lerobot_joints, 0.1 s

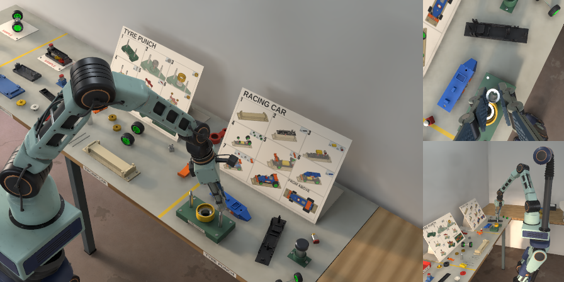R joints 62 31 28 114 -40 28 47, 425 -341 153, 18 -23 -96, -79 -61 0, 20. Torso joints 397. Base. Camera -517 -988 1414, 60 44 -67, 60 -80 2
{"j1.pos": 62.0, "j2.pos": 30.7, "j3.pos": 28.2, "j4.pos": 113.7, "j5.pos": -40.3, "j6.pos": 27.5, "j7.pos": 47.3, "grip.pos": 14, "t1.pos": 396.7, "forward.pos": 0.0, "left.pos": 0.0, "turn_left.pos": 0.0}

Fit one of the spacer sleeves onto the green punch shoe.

{"j1.pos": 61.1, "j2.pos": 31.7, "j3.pos": 26.8, "j4.pos": 113.8, "j5.pos": -41.4, "j6.pos": 26.1, "j7.pos": 48.2, "grip.pos": 9, "t1.pos": 396.7, "forward.pos": 0.0, "left.pos": -0.1, "turn_left.pos": 0.0}
